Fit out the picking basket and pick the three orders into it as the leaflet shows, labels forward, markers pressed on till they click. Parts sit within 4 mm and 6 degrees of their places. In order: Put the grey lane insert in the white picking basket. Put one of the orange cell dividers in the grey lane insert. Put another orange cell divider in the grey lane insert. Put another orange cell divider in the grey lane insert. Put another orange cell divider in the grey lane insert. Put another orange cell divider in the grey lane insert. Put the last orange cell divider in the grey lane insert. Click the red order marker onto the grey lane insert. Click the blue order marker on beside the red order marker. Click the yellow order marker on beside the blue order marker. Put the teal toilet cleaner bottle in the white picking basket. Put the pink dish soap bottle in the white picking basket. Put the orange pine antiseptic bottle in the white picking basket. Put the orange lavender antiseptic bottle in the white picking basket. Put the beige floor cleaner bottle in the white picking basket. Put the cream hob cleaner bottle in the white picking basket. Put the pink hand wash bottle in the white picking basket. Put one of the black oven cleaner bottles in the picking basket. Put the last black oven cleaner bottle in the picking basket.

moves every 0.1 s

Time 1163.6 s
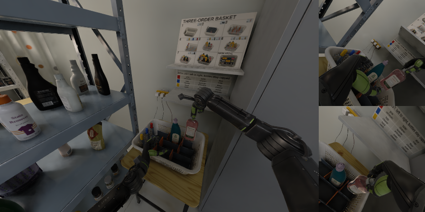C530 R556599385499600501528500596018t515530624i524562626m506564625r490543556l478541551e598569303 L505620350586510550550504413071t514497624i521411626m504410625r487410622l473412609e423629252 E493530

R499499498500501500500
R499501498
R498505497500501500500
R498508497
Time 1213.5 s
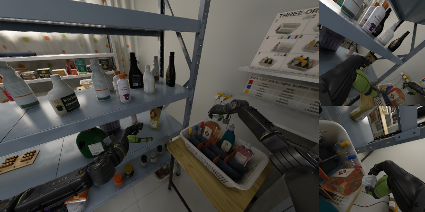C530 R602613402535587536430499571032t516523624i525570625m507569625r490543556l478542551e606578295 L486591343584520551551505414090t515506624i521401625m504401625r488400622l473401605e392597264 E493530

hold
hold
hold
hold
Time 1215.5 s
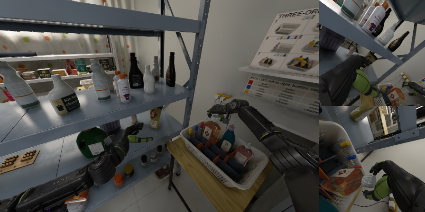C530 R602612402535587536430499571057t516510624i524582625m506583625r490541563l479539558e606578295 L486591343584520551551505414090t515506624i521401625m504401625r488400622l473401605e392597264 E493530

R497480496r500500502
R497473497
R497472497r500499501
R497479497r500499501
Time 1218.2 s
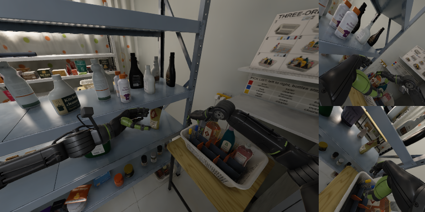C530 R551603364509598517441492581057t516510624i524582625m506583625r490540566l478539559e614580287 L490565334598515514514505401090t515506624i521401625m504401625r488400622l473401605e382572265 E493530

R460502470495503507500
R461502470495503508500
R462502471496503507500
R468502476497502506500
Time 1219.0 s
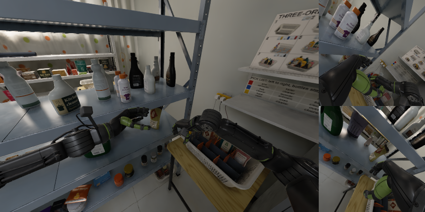C530 R530605348497600508447492585057t515511624i524582625m506583625r490540566l478539559e608585291 L490564334598515514514505401090t515506624i521401625m504401625r488400622l473401605e382571265 E493530

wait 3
R501499499
L501499499
hold
hold
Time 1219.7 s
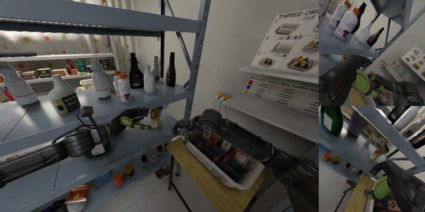C530 R530605348497600508447492585057t515511624i524582625m506583625r490540566l478539559e608585291 L490564334598515514514505401090t515506624i521401625m504401625r488400622l473401605e382571265 E493530

hold
B498502504
B493506516
R499499498 B487512533
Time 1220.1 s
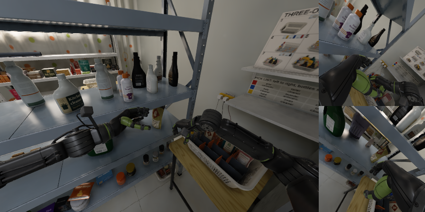C530 R530605348496600508447492585057t515511624i524582625m506583625r490540566l478539559e609585289 L490565334598516514513505401090t515506624i521401625m504401625r488400622l473401605e382571267 E493530

B480518549
B475523559
B473525563
B473524562
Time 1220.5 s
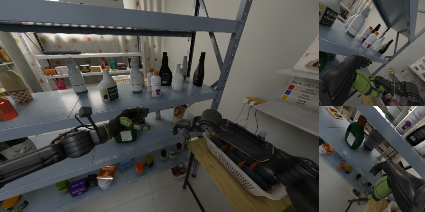C530 R530605348497600508447492584057t515511624i524582625m506583625r490540566l478539559e612585290 L490564334598515514514505401090t515506624i521401625m504401625r488400622l473401605e385571270 E493530

B475521558
B480517547
B487512532
B494506515
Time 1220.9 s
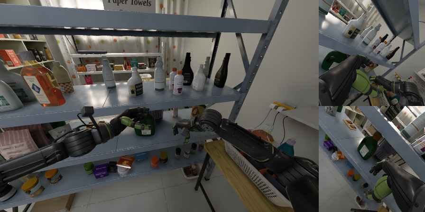C530 R531605349497600508447492585057t515511624i524582625m506583625r490540566l478539559e610586292 L491564335598515514514506401090t515506624i521401625m504401625r488400622l473401605e384571268 E493530

hold
hold
hold
hold
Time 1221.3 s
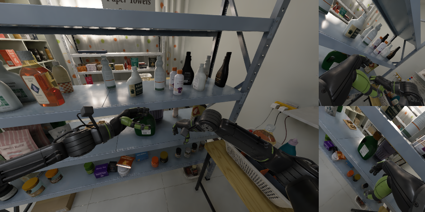C530 R530605348497600508447492585057t515511624i524582625m506583625r490540566l478539559e608585290 L490565334598515514513505401090t515506624i521401625m504401625r488400622l473401605e382571265 E493530

hold
hold
hold
hold
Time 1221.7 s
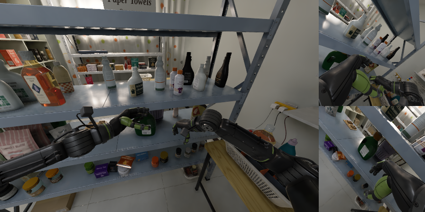C530 R530605348497600508447492585057t515511624i524582625m506583625r490540566l478539559e608585291 L490564334598515514514505401090t515506624i521401625m504401625r488400622l473401605e382571266 E493530

hold
hold
Lt500502500i500496499m500499500
Lt500512497i500487495m500492497r500496499l499498499
Lt500521491i500479489m500483492r500486494l499491495
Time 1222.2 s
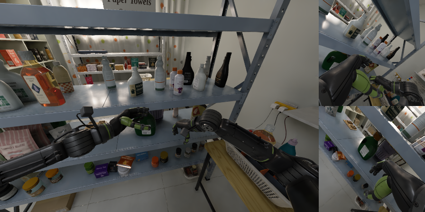C530 R530605348497600508447492585057t515511624i524582625m506583625r490540566l478539559e608585291 L490564334598515514514505401096t515509624i521396624m504399625r488400621l473401605e382571266 E493530

Lt499525486i500479487m500474486r500480491l498482487
Lt500519485i500482487m500481488r500478488l498480484
Lt499511490m500487491l498482483
Lt500505494m500493495r500490493
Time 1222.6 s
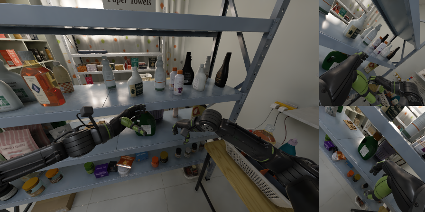C530 R530605348497600508447492585057t515511624i524582625m506583625r490540566l478539559e608585291 L490564334598515514514505401096t515535608i521372609m504374611r488375610l471382591e382571265 E493530

Li500498498r500494495
L499499499t500498501i500501501m500500501r500498498l500499499
L489497499500497500500t500497502m500502501
L475494500501493499500t500499501
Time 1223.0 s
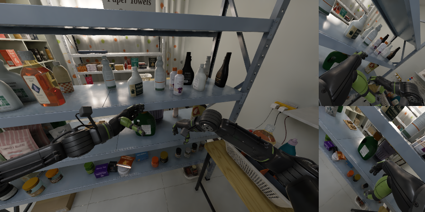C530 R530605348497600508447492585057t515511624i524582625m506583625r490540566l478539559e608585291 L488564334598515516515505401096t515535607i521372608m504371609r488371606l470376585e381571264 E493530

L462491501501490498500t500497503i500501501
L454489501501487498500t500501500
L451488501501487498500t500501500e485492467
L451488502501487498500e486488467
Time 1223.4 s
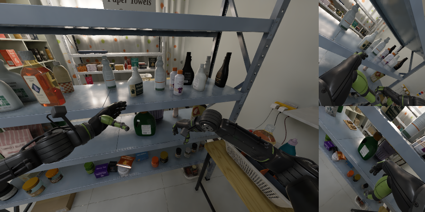C530 R530605348497600508447492585057t515511624i524582625m506583625r490540566l478539559e608585291 L469560336593512533533506406096t515534608i521373609m504372609r488371606l470376585e374570251 E493530

L452488503501486498500e489491469
L452488503501486499500
L452489502500487499500
L452489502500487498500
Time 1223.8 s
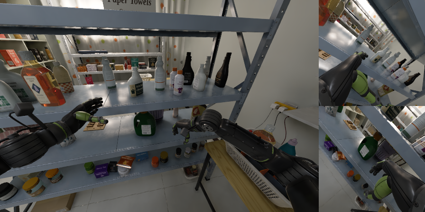C530 R530605348497600508447492585057t515511624i524582625m506583625r490540566l478539559e608586291 L447555339585510552552506415096t515535608i521373609m504372609r488371606l470376585e370565237 E493530

L452488502501486498500
L452489503501486498500
L453489503501486498500
L453488503501486498500
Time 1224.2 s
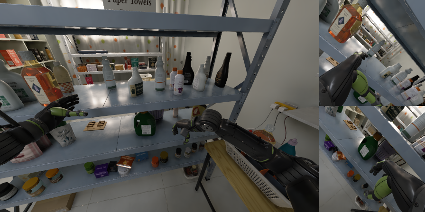C530 R530605349497600508447492585057t515511624i524582625m506583625r490540566l478539559e608586291 L425551341572507569569505428096t515535608i521373609m504372609r488371606l470376585e369562227 E493530

L453488503501486499500
L453488503501487499500
L452488503501486498500
L452488503501486498500
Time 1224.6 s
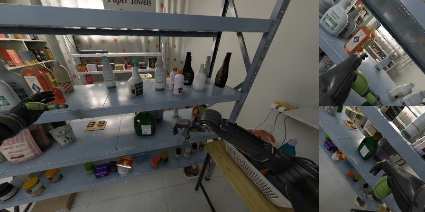C530 R530605349497600508447492585057t515511624i524582625m506583625r490540566l478539559e608586291 L403546343556505583583504444096t515535608i521373609m504372609r488371606l470376585e369559221 E493530

L453488503501486498500
L453488503501486498500
L454488503501486499500
L453488503501486499500
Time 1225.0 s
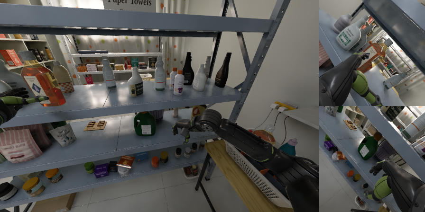C530 R530605349497600508447492585057t515511624i524582625m506583625r490540566l478539559e608586291 L381541346538503593593503462096t515535608i521373609m504372609r488371606l470376585e369559221 E493530

L454487503501486498500
L454488505501486498500
L462490513501488499500e500505523
L472491522501490499500e501506532
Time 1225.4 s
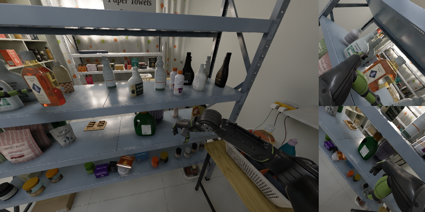C530 R530605349497600508447492585057t515511624i524582625m506583625r490540566l478539559e609586291 L360537349519501598598501481096t515535608i521373609m504372609r488371606l470376585e369561226 E493530

L485493527500493499500e503505535
L498496527e505506533
L503497517
hold
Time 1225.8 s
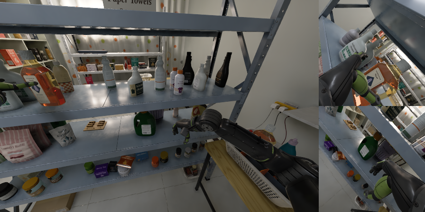C530 R530605348497600508447492585057t515511624i524582625m506583625r490540566l478539559e609585291 L356535360513501599599500487096t515535608i521373609m504372609r488371606l470376585e371562238 E493530

hold
hold
L502499499
hold
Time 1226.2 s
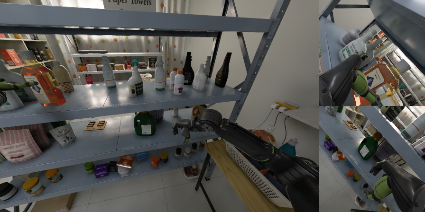C530 R530605348497600508447492585057t515511624i524582625m506583625r490540566l478539559e609585291 L356535360513500599599500487096t515535608i521373609m504372609r488371606l470376585e371562239 E493530

hold
L503499500
hold
L502498499
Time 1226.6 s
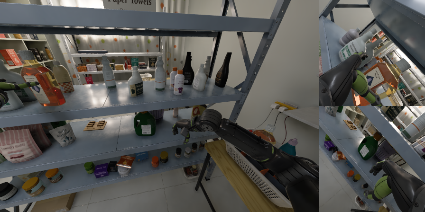C530 R530605348497600508447492585057t515511624i524582625m506583625r490540566l478539559e609585291 L356535360513501599599500487096t515535608i521373609m504372609r488371606l470376585e371562239 E493530

hold
hold
L503498509501500500500
L505497519
L506498525
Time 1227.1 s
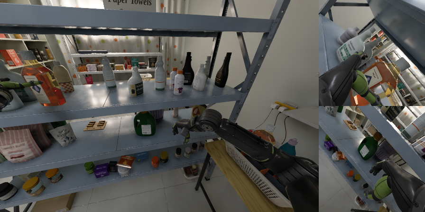C530 R530605349497600508447492585057t515511624i524582625m506583625r490540566l478539559e609585291 L357535365513500599599500487096t515535608i521373609m504372609r488371606l470376585e372563244 E493530

L505498525
L505498522
L504497517
L503498509
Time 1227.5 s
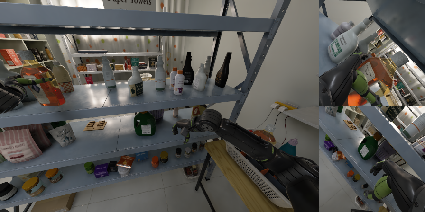C530 R530605348497600508447492585057t515511624i524582625m506583625r490540566l478539559e609585291 L358535375513500599599500487096t515535608i521373609m504372609r488371606l470376585e376564254 E493530

hold
hold
hold
hold
L500498498
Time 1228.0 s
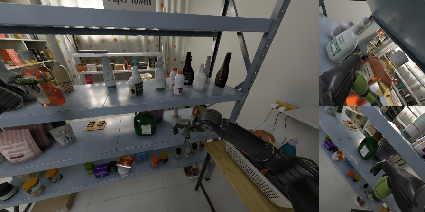C530 R530605348497600508447492585057t515511624i524582625m506583625r490540566l478539559e609585291 L358535376513500599599500487096t515535608i521373609m504372609r488371606l470376585e376564255 E493530

hold
hold
L501498498
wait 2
Lt500494505i500505504m500504504r500505504l501505505
